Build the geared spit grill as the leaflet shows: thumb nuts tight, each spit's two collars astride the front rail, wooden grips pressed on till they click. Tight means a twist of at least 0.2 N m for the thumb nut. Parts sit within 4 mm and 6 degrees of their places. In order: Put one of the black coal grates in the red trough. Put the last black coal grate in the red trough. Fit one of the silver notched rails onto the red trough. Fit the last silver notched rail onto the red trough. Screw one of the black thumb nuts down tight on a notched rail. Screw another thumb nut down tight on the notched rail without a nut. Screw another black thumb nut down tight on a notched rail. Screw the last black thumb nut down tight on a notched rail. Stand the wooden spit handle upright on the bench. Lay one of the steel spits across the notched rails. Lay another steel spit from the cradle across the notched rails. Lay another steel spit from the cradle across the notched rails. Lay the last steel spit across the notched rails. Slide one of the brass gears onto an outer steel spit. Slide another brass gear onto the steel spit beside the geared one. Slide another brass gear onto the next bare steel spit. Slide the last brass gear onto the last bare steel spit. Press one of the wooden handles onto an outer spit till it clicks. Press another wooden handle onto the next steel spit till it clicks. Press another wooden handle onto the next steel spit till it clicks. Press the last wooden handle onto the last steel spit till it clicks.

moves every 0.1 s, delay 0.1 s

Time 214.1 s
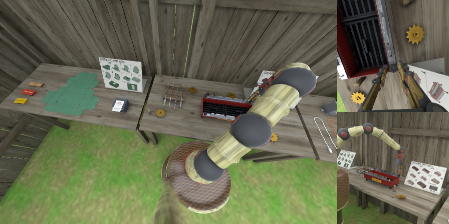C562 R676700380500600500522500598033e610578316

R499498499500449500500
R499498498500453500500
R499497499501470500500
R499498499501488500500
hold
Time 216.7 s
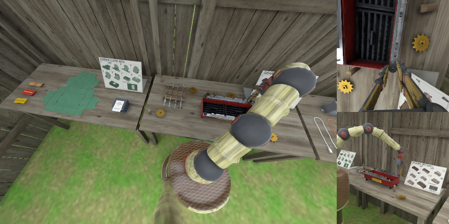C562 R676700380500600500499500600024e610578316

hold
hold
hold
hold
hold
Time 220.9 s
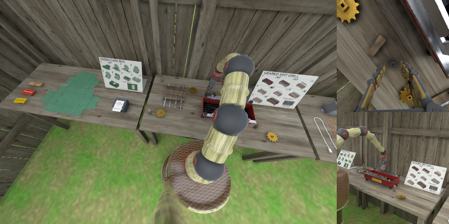C563 R600721420500600499434499425050e574585341

R499511499
R498507498
R499501498501500500500
hold
hold
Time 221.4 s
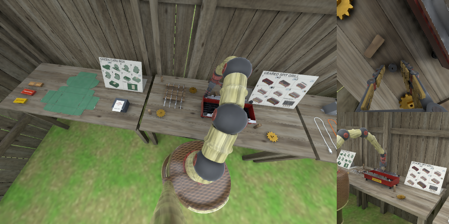C563 R600726419500600500434500425050e576589342

R499498500500500500460
R499498500500500500460
R499498499500500500460
hold
hold
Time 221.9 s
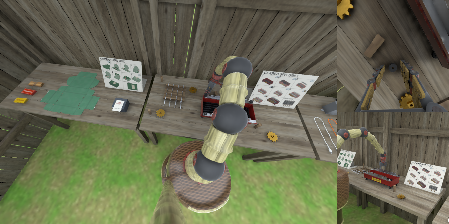C563 R600726419500600500434500425050e576589342

R500498499500500500460
R500498499500500500460
hold
R499498499
hold
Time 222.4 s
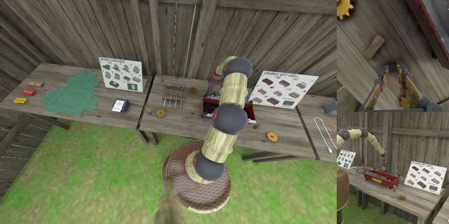C563 R600726419500600500434500425025e576589343

hold
hold
R499492499
R500485498
R502476495501498500500
R505471489500496500500
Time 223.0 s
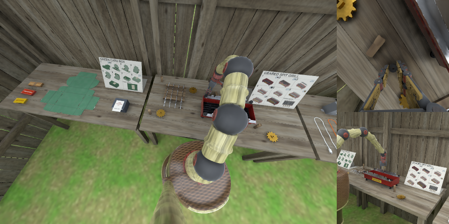C563 R601723419500600500434500425024e575587342

R512463481500493500500
R518458474499490500500
R522455470499489500500
R522454469499488500500
R522455468499488500500
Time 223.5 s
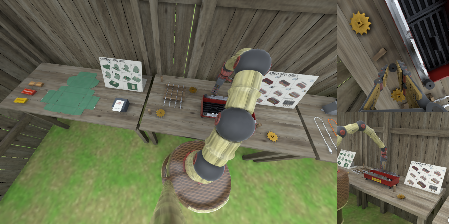C563 R609704409500600500446500416024e577573331

R522456467499488500500
R524459465499488500500
R527463462500488500500
R529469459499488500500
R530473456499488499500
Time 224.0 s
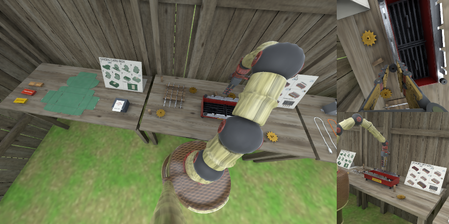C562 R621684391499600501465501406024e579558315

R531479455499487499500
R532485454499487500500
R533491453499488500500
R534495453500488499500
R534498452499488499500
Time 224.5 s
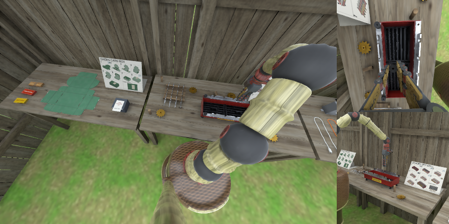C562 R638676369499600500487500401024e582550301

R534498452499488499500
R533501452499488500500
R532504453500488500500
R531512455499488499500
R529521458499488499500
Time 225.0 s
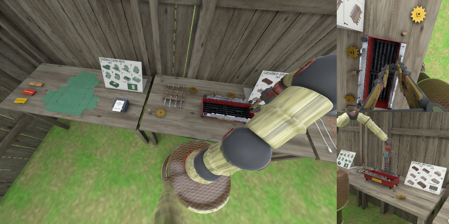C562 R655678346499600501508501400024e588548291

R521530469499489499500
R513533481500491499500
R505528491500494499500
R500518496500496499500
R499507499
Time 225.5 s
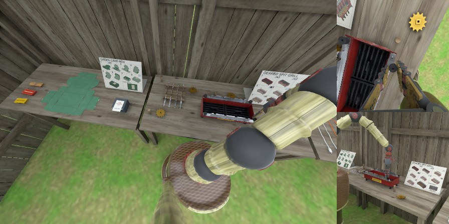C562 R663692334500600500524500403024e597554289

hold
R499498499
hold
R500499499
R506500501
R511501503
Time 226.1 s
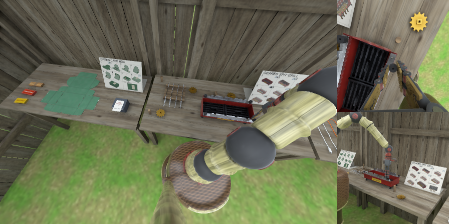C562 R663694334500600500525500403024e598555290

R513502503
R511503502
R506504501
R502503500
R500503499
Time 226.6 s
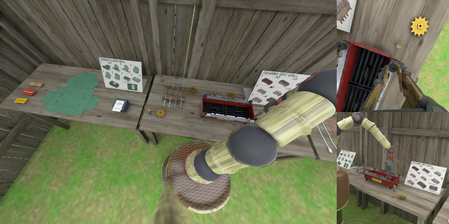C562 R668696336500600500525500403024e602558292

hold
R500500499
R499499499
R498500499
hold
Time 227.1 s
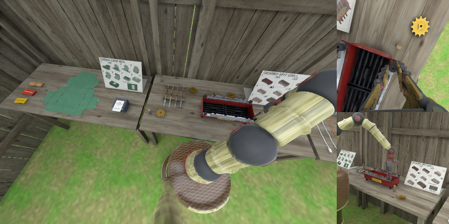C562 R669697336500600500525500403024e603559292

R498499498
hold
R499499497
R500499497500500501500
R499500498
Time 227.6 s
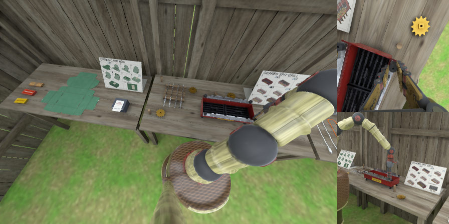C562 R669698336501600500525500403024e602559292

hold
hold
hold
R499501499
R499503499
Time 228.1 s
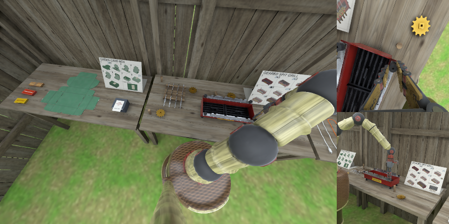C562 R669698336500600500525500403024e603559292

R499504499
R499503498500504500500
R498502498500522500500
R498502498500543500500
R498502498500555500500
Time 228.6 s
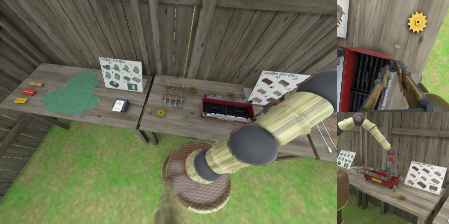C562 R669699336500600500506500400024e604560293

R498502498500558500500
R498502498500558500500
R498502498500558500500
R498502498500558500500
R498502498500558500500
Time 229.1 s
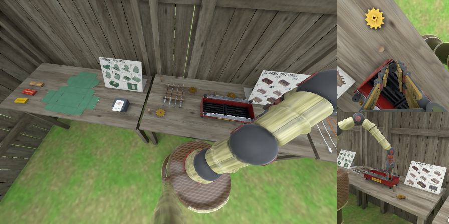C562 R669699336500600500418500442024e604560293

R498502498501558500500
R498502498501558500500
R498502498500558500500
R498502498500558501500
R497502499500558501500
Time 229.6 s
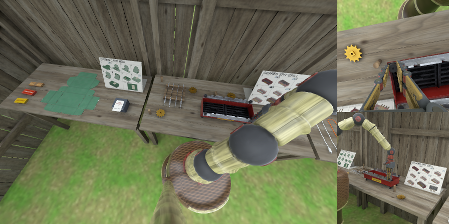C562 R669699336500600500408500539024e604560293

R497502499500559500500
R497501499500559500500
R498501499501558500500
R498501499501558500500
R498501499501558500500
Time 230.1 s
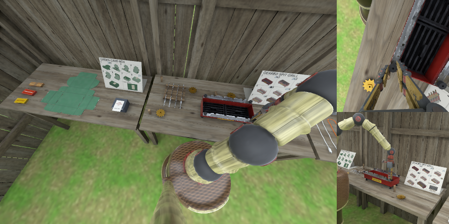C562 R669699336500600500485500599024e603560293

R498501499501558500500
R498501499501558500500
R498501499501558500500
R498501499501558500500
R498501499501558500500
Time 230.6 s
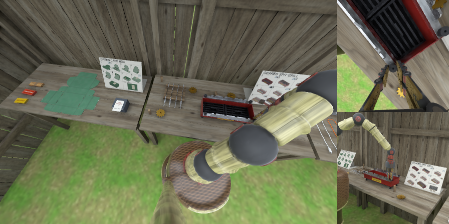C562 R669699336500600500576500565024e604560293

R498501499501558500500
R499501499500558500500
R499501499500558500500
R499501499500558500500
R499501499500555500500
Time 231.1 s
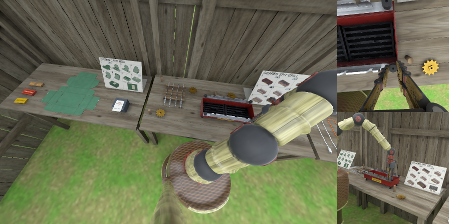C562 R669699336500600500595500469024e604560293

R499501499500536500500
hold
R499501498500503500500
hold
hold
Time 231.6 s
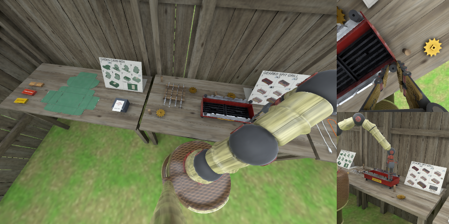C562 R669699336500600500574500433024e604560293

R499501498500500500510
R499501498500500500509
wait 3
R499499499
R499497499500497500500
R499498499500478500500
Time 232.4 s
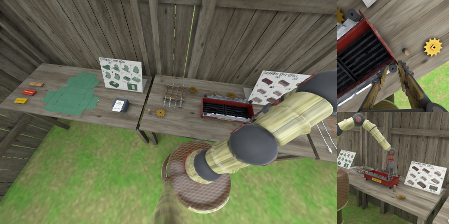C562 R669700336500600500574500433033e604560293

R499498499501457500500
R499498499501445500500
R499498499500443500500
R499498499500443500500
R499498499500443500500
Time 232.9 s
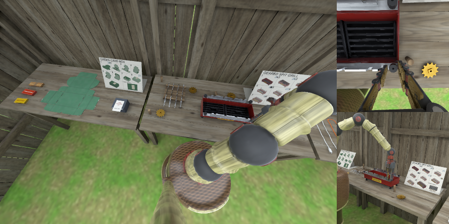C562 R669700336500600500600500497033e604560293

R500498499500443500500
R499498499500443500500
R499498499501444500500
R499498499501444500500
R499498498500443500500
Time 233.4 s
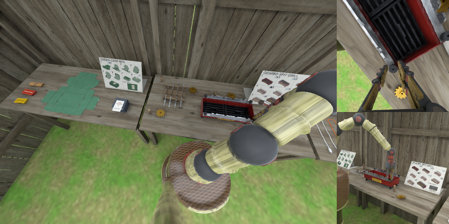C562 R669700336500600500556500583033e604560293

R499498498500443500500
R500498499500443500500
R500498499500443500500
R499498499500443499500
R499498499500443500500
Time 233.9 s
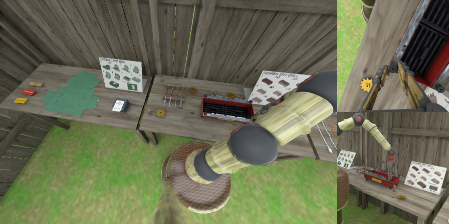C562 R669700336499600500459500591033e604560293

R499498499500443500500
R500499499500443500500
R499499499501444500500
R499498499500444500500
R499498498500443500500
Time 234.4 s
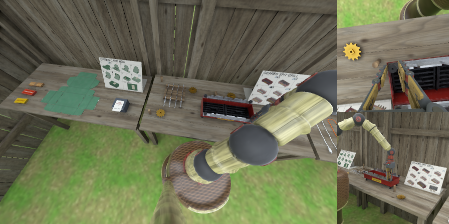C562 R669700336500600500401500514033e604560293

R499498499500443500500
R499498499501443500500
R499498499501443499500
R499498498500443499500
R499498499500443500500
